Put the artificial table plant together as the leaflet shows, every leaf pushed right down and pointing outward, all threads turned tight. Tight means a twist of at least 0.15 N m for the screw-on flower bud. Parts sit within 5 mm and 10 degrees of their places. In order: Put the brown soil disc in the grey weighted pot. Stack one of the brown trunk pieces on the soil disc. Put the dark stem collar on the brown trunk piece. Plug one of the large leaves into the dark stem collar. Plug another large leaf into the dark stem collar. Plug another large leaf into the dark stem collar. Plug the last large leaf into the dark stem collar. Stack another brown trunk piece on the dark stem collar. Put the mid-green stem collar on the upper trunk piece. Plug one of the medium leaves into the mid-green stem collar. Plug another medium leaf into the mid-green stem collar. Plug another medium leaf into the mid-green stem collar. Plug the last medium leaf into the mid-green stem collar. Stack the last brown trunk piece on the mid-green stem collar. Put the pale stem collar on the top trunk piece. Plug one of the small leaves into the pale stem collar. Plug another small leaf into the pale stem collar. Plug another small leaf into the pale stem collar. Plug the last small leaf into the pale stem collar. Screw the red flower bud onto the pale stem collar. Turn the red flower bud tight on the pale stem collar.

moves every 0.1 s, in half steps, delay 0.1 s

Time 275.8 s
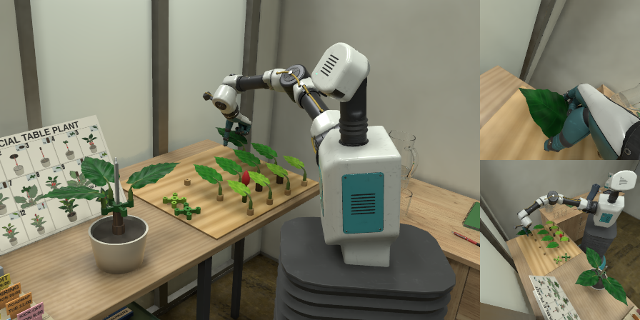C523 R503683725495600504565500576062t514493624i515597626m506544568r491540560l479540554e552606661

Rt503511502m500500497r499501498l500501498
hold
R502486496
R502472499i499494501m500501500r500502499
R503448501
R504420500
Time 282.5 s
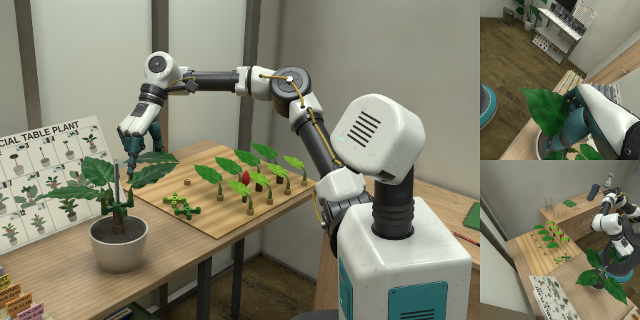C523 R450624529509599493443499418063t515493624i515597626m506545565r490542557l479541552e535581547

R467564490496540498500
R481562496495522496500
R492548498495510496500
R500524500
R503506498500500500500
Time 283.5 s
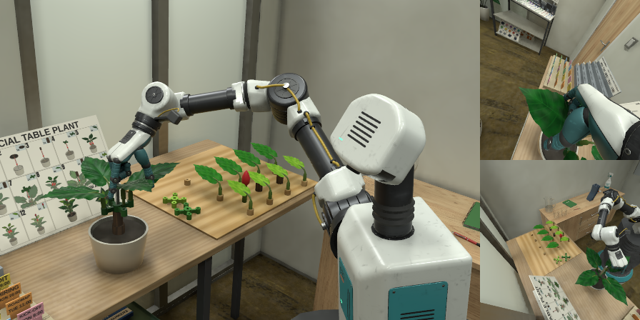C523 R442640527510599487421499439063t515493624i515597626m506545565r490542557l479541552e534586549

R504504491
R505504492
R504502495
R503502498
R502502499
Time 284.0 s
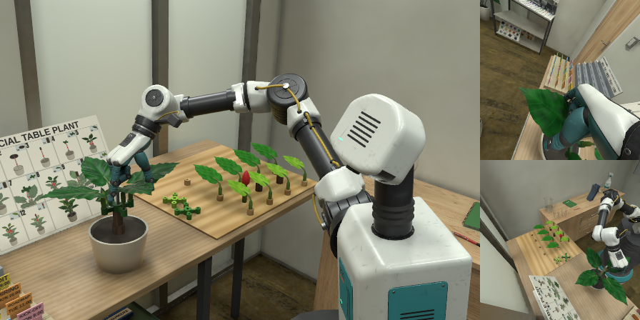C523 R442641526510599487421500439063t515493624i515597626m506545565r490542557l479541552e534587550

R503504498
R503504498
R503506498
R503508498
R503508498
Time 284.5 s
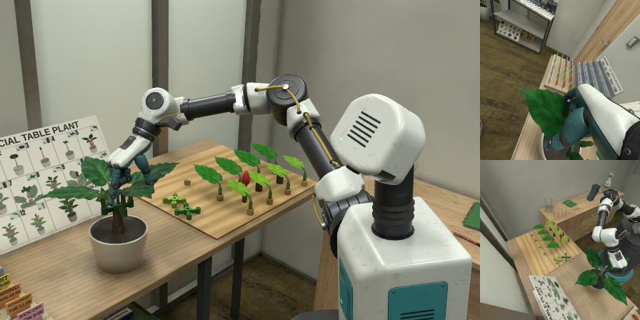C523 R442643526510599487421499439063t515493624i515597626m506545565r490542557l479541552e534587550

R503508498
R502508499
R503508498
R503506498
R503504498
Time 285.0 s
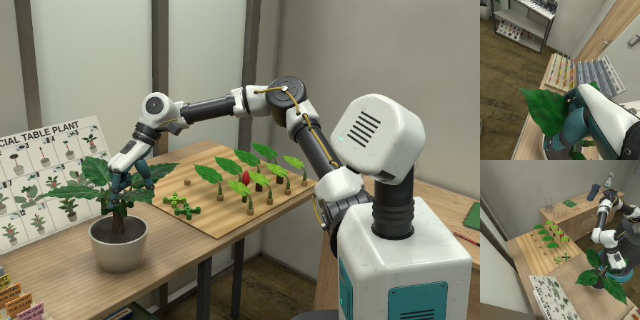C523 R443646526510599487421500439063t515493624i515597626m506545565r490542557l479541552e534589551

hold
hold
hold
Rt499509502i500497501
Rt500503500i500499500
Rt500499500i500501500
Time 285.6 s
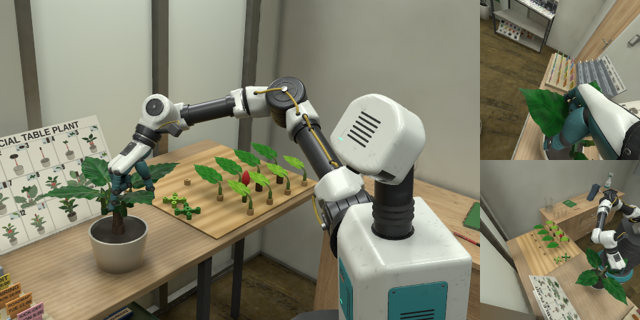C523 R443647526510599487421500439063t515493624i515597626m506545565r490542557l479541552e534589551

Rt500497500i500503499
Rt500496500
hold
Ri500503499
hold
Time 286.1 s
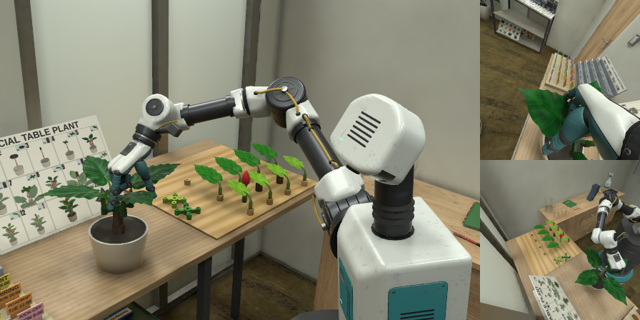C523 R443647526510599487421500439069t515488623i515599626m506545565r490542557l479541552e534589551

Ri500504499
Rt501501500
Rt501500500
Rt500499500m500499505r500500502l500499502
Ri501502499m500499507r500497504l500498505
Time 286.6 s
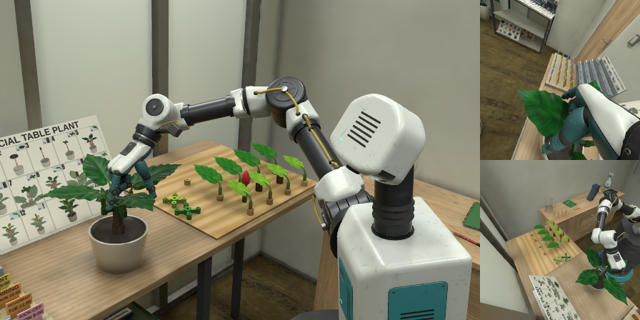C523 R443647526510599487421499439071t516488623i515602625m506545565r490542557l479541552e534589551

Rm500499507r500498506
R502494496t500501500i500503499m500500504r500500504l500500503
R503476493m500500503r500500504l501500502
R505454492r500500502
R503426493r500500502l500500502
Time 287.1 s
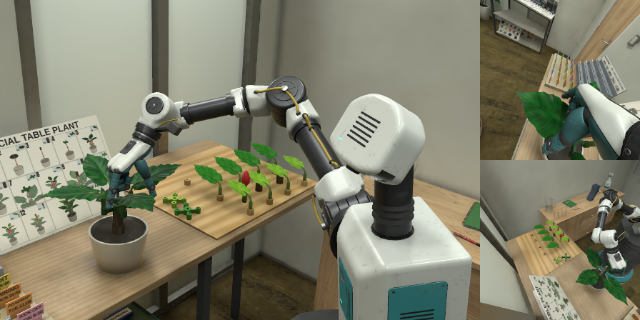C523 R443646526510599487421500439070t515488623i515603625m506544573r490541564l478539557e534588551

R504408495
R502414496r500500501l500500501
R503434498
R502464499
R502484499
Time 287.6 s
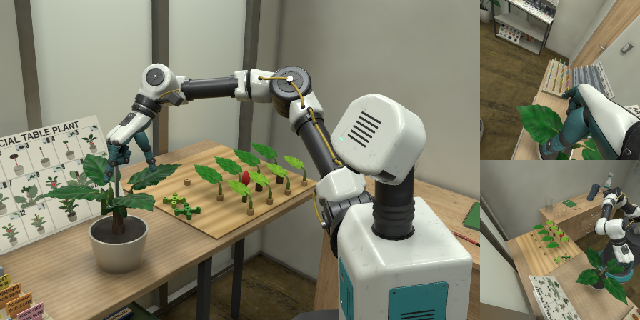C523 R443627525509599487421499439071t515488623i515605624m506544574r490540566l478539559e534581546

hold
R503496498
hold
hold
B499499495
B498496483
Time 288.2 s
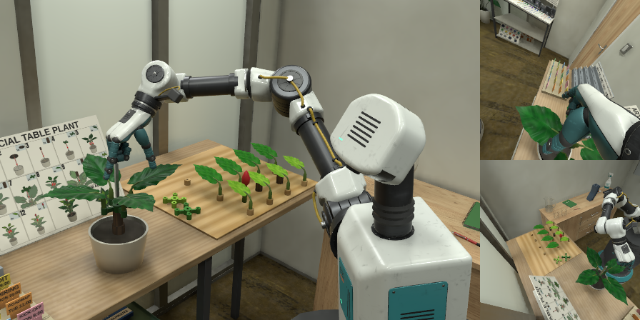C523 R443627525510599487421500439071t515488623i515605624m506544574r490540566l478539559e534581546

B495492468
B493488453
B491485440
B489484433
B488483430
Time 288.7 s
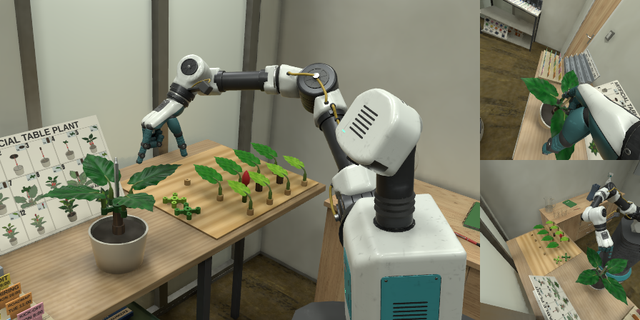C523 R461627552507599485412499452071t515488623i515605624m506544574r490540566l478539559e552581556

B489484432
B491485437
B492488448
B494491461
B497495478
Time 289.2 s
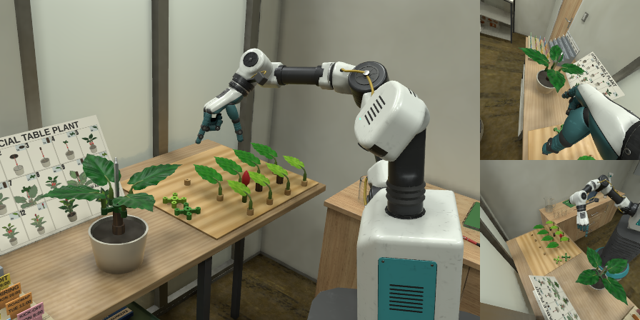C523 R494627583504599484404499473071t515488623i515605624m506544574r490540566l478539559e585581568

hold
hold
hold
hold
hold
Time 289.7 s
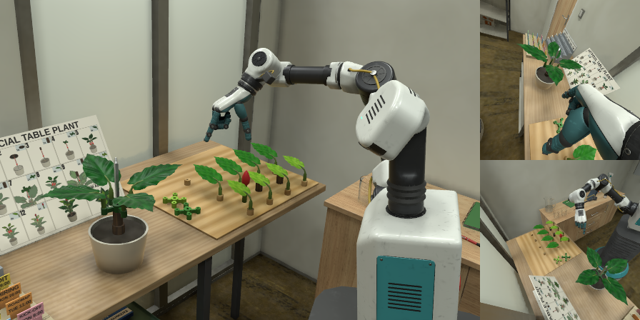C523 R497627586504599484403500476071t515488623i515605624m506544574r490540566l478539559e590580569

hold
hold
hold
hold
hold
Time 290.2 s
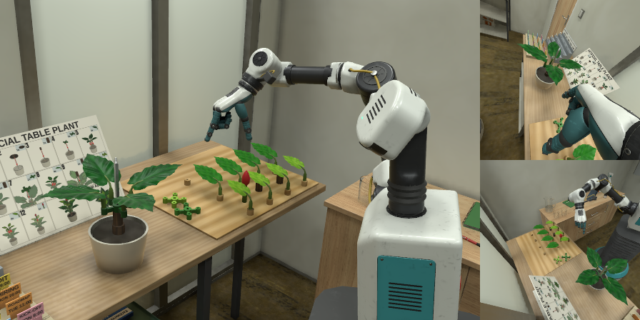C523 R498627586504599484403499476071t515488623i515605624m506544574r490540566l478539559e590581569

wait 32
R506504513503506501500t500517501i500488501
R510514534506512501500
R519528564511520502500t499515501i500487501
R525540588518526503500t500514500i500488500
R534552609523534502500t500515500i500488500
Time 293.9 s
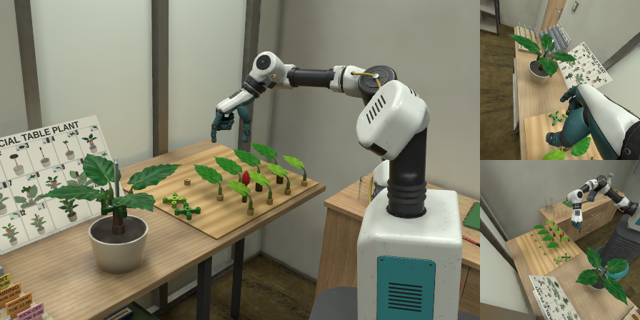C523 R500631595501599488401500484046t515506624i515590626m506544574r490540566l478539559e592583571

R540556619524536501500t500514500i500490500
R545560623525538498500t500503500i500489500
R550560623524538497500t500501500i500495500
R554560622526538496500t500501500i500495500
R559560619526536496500t500503500
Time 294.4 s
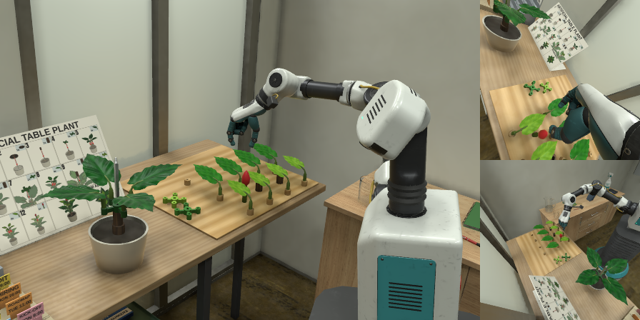C523 R508644622501600505401500512026t515519624i515575626m506544574r490540566l478539559e598595576

R562562617526534493500t500502500i500496500
R564566611523532492500t501506499i501491499m500500497r500500498l500500498
R555572591519528493500t500501500i500499500m500500501r500500501l501500500
R542578563515520493500i500502500m500500501r500500501
R525570532510510496500l500500501
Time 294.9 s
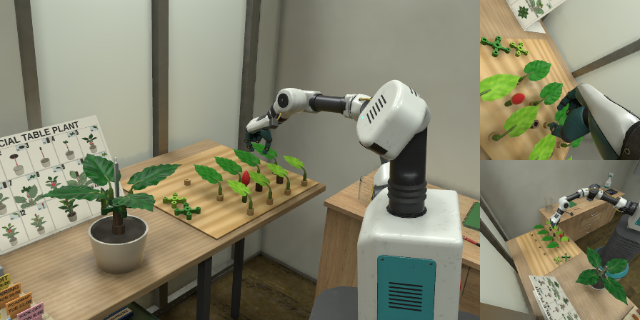C523 R522661650509597521408500539017t515524624i516568625m506543573r490540565l479539558e599604579

R511554510
R503528498
hold
hold
hold
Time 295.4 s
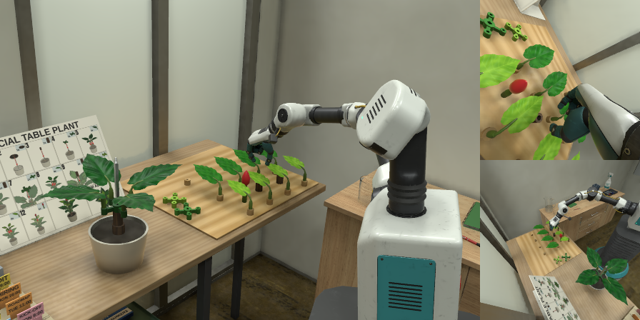C523 R525673655512596525410500543021t515522624i515572626m506543574r490540566l478539559e598608581

hold
hold
R503494493
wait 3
R503510493500502500500
R506524494
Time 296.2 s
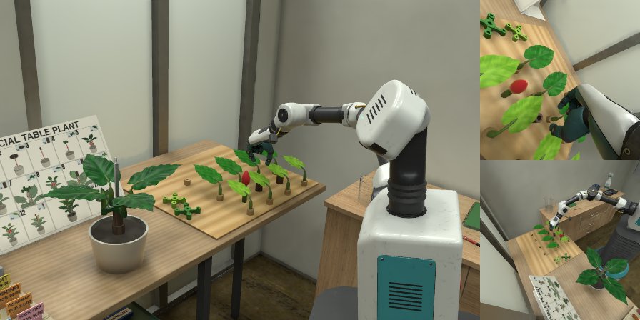C523 R525673655511596525410500543021t515522624i515572626m506543574r490540566l478539559e598608581

R506542494
R504550495
R504548495
R504536495
R502516496
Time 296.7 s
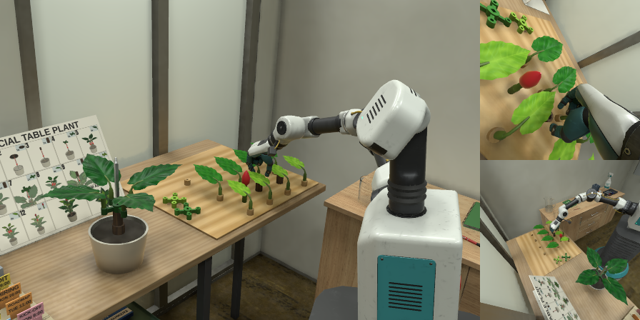C523 R526684655512596524410500543021t515522624i515572626m506543574r490540566l478539559e596611581

R501504494
hold
R503494493
hold
hold
hold
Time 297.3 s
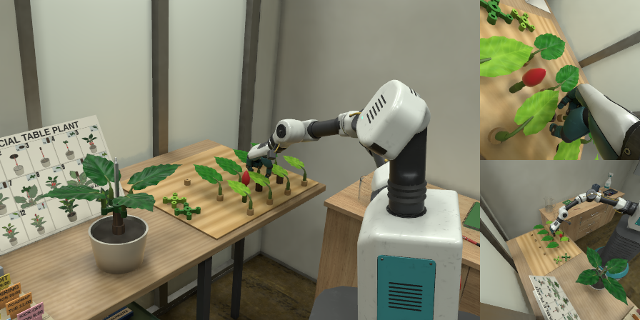C523 R526686655512596525410500543021t515522624i515572626m506543574r490540566l478539559e596612582

R504506495
R504518495502500499500
R504526495
R502522496
R502512496
hold
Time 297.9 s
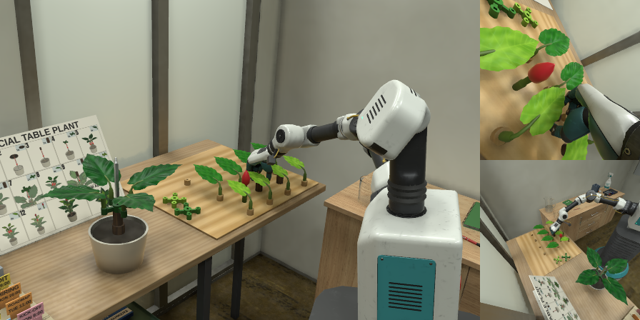C523 R526691655512596525410500543021t515522624i515572626m506543574r490540566l478539559e594613582

hold
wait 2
R503496493t500506500i500495500
hold
Rt500505500i500495500
Rt500505500i500495500
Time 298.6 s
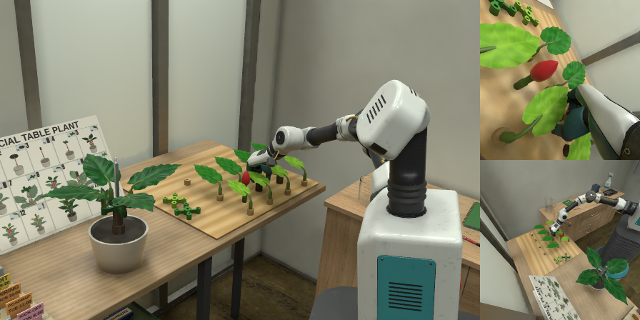C523 R526692655512596525410500543015t515526624i515568626m506543574r490540566l478539559e594614582

Ri500495500
Rt500504500i500494500
Rt500504499i500494499
Rt501513496i502487495m500500497r500500497l501500498
Rt502521493i504479492
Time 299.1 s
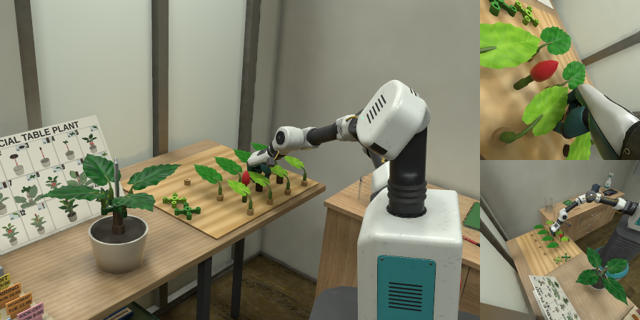C523 R526692655512596525410500543010t515529625i515564626m506543574r490540566l478539559e594614582

Rt502523492i504479492m500500497r500500497l501500497
R503490493t502523492i503478492m500500497r500500497
R503478493m500500497r500500497l500500498
R501458494m500500497r500500497l500500498
R502430496m500500497r500500497l500501498
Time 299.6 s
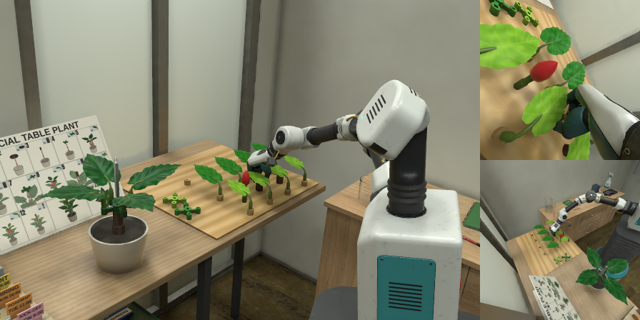C523 R526691655512596525410500543008t515531624i515563625m506544569r490540562l479539556e594614582

R503404493
R501376487500496500500m500500497r500501497l500501498
R496360474500490500500
R486362448499476498500m500500497l500501498
R477372420499462498500m500501498r499501499
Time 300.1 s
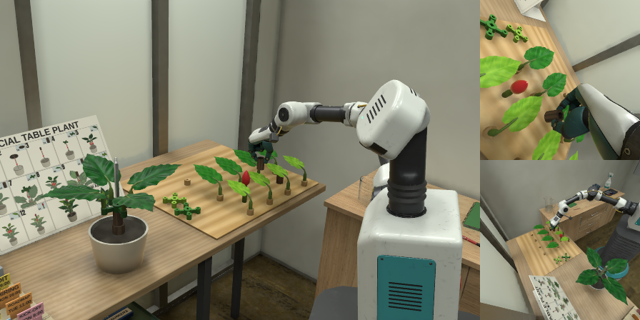C523 R525668654511596526409500541008t515531624i515563625m507544565r490541557l479541553e600607580

R472384397499448498500
R473394387498442501500
R476398380498436501500r500501499
R481402377497434499500
R489402374499434498500
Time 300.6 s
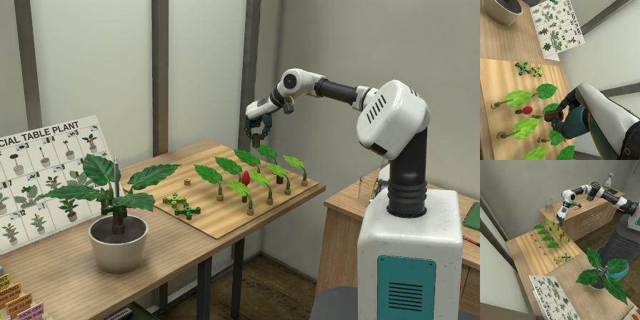C523 R519641631500596528400500501008t515531624i515563625m507545563r490542556l478541551e608601577

R494404371497434499500
R501404371498432501500
R505408374498432501500
R510414382497434499500
R512426395497442499500
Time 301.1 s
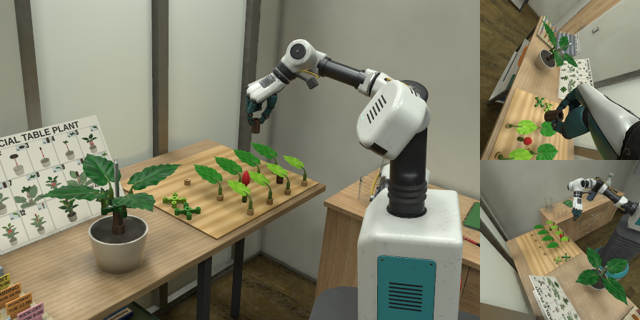C523 R517618602486596525414501449008t515531624i515563625m507545563r490542556l478541551e611591572

R511444417497456499500
R508460442498468501500
R504480469497482499500
R501490487
hold
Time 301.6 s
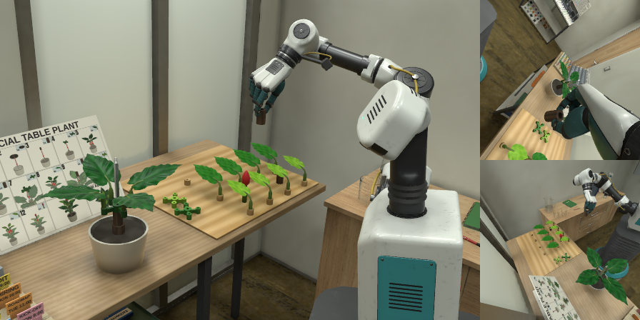C523 R519606584479596518436501423008t515531624i515563625m507545563r490542556l478541551e610582568

R501496494498500501500
hold
hold
B502499503
B506497513
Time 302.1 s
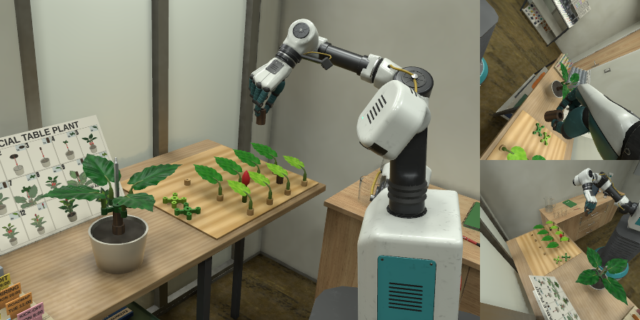C523 R519606584479596517437500423008t515531624i515563625m507545563r490542556l478541551e610582568

B513494528
B521490543
R492502503 B527487556
B531486564
B535485571
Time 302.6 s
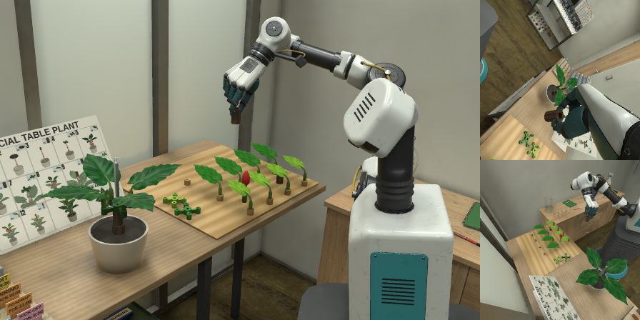C523 R498606581477596514446499416008t515531624i515563625m507545563r490542556l478541551e589583576

B536485574
B536485573
B534485570
B530487562
B525489553
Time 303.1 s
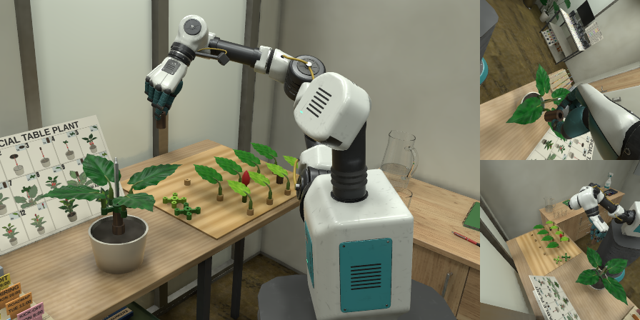C523 R455606567474596508468500405008t515531624i515563625m507545563r490542556l478541551e541582583

B520491540
B513494526
hold
hold
hold
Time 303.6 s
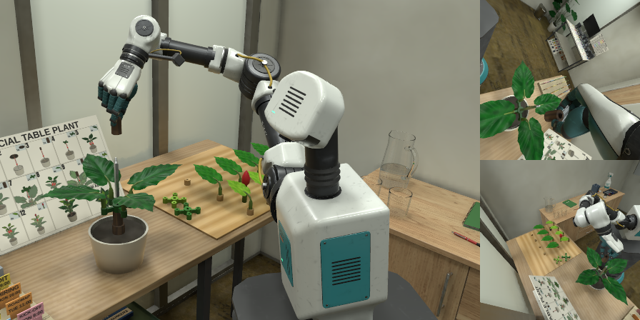C523 R430606552473596504483500401008t515531624i515563625m507545563r490542556l478541551e518583583

hold
hold
hold
hold
hold
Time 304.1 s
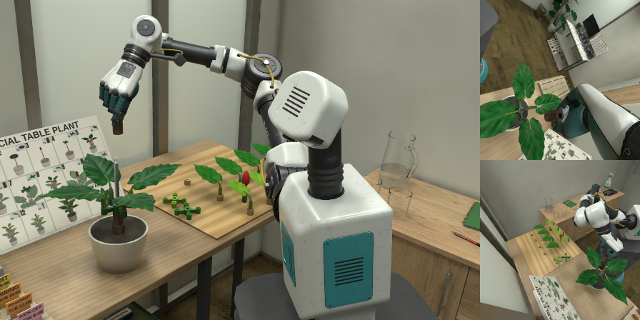C523 R431606552473596504483500402008t515531624i515563625m507545563r490542556l478541551e518583583

hold
R502504485500496500500
R499514472500492500500
R499528458500490500500
R503538453501488502500
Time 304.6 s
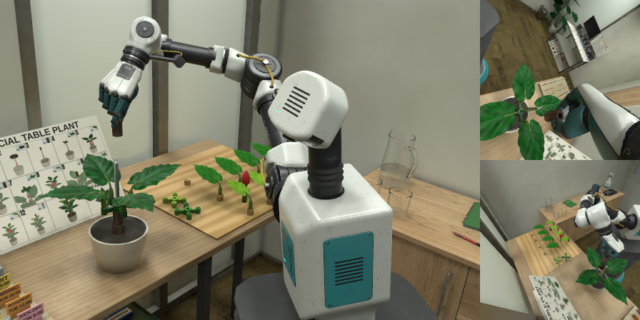C523 R431607550473596504485500401008t515531624i515563625m507545563r490542556l478541551e517582582

R506540465
R508536486498496501500
R506520498
hold
hold
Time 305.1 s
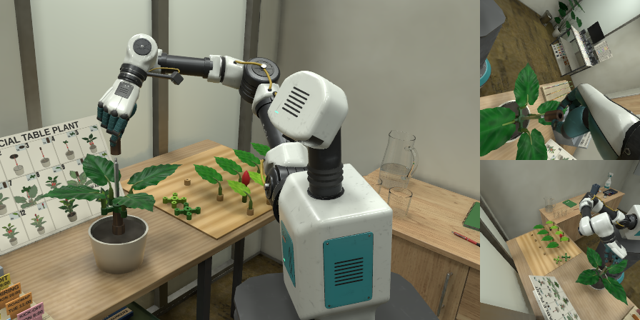C523 R431616544473596502490499400008t515531624i515563625m507545563r490542556l478541551e517586585

hold
R502496496
hold
R500498500
hold
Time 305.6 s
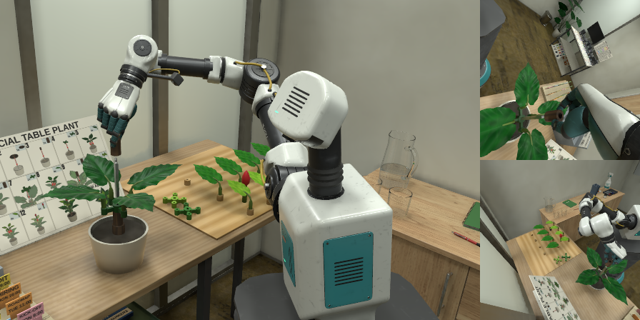C523 R431617544473596502490499400008t515531624i515563625m507545563r490542556l478541551e517586585

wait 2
R502498496
R502502496
R503504498501498502500
R503506498
R503504498
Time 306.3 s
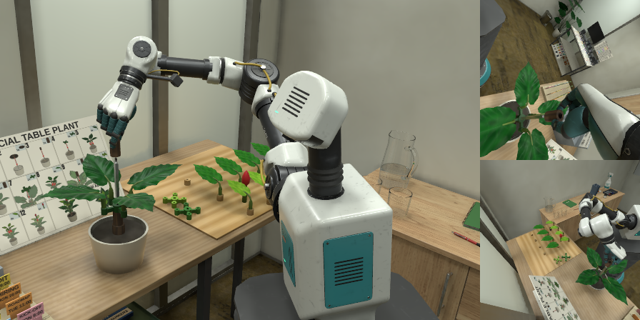C523 R431618544472596502491499400008t515531624i515563625m507545563r490542556l478541551e517587585

R503502498
R503502498
R503502498
R503504498
R502506499
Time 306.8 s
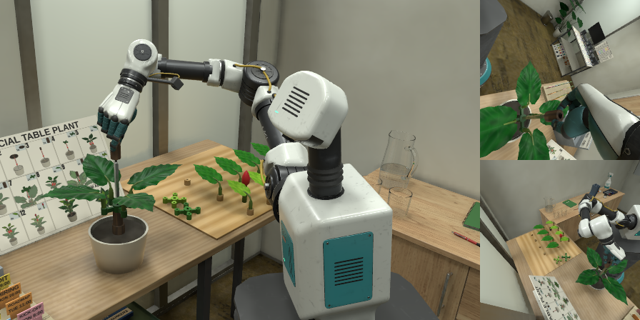C523 R431619544472596502491499400008t515531624i515563625m507545563r490542556l478541551e517588586

R502506499
R503506498
R503506498
R503508498
R503506498
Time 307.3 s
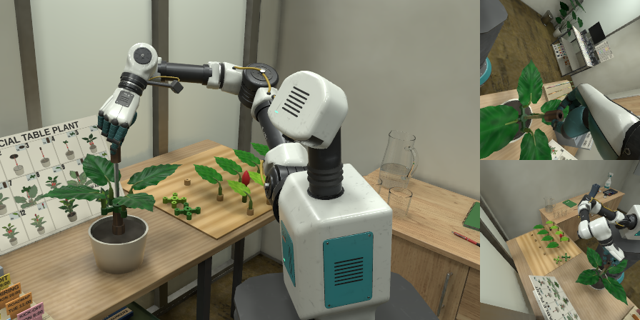C523 R431621544472596502491499400008t515531624i515563625m507545563r490542556l478541551e516590587

R502506496
R502506496
hold
hold
R502496499
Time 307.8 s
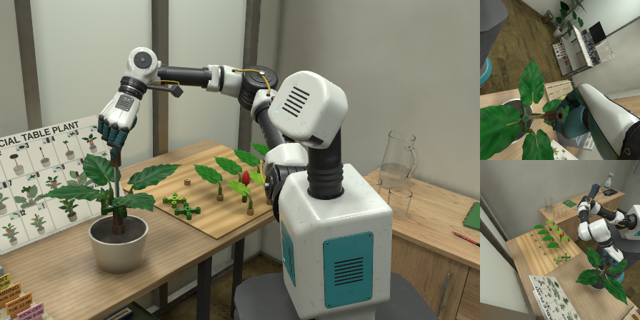C523 R431624544472596502491499400008t515531624i515563625m507545563r490542556l478541551e516592588

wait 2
R502508499500500496500
R500520500499500487500
R497524499497500469500
R494522499495500451500
R490522499495500439500
